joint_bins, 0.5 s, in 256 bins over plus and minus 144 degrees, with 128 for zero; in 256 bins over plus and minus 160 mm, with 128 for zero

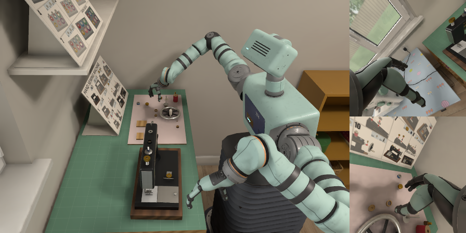R joints 67 104 -84 111 70 -68 121, 444 -540 102, -1 0 -100, 55 -84 0, 52, tips 12 7 105, 20 71 105, 5 71 105. L joints 14 93 31 125 122 -106 74, 413 362 343, 0 0 -100, -100 0 0, 81, tips 13 10 103, 18 -89 104, 3 -90 105. Torso joints 189. Base. Camera 604 809 966, -16 -79 -59, -98 18 3

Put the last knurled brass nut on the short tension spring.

121 128 125 115 125 143 122 165 128 128 128 128 128 128 128 128 128 128 128 128 128 128 128 128 255 128 128 128 128 128 128 128 128 128 128 128 128 128
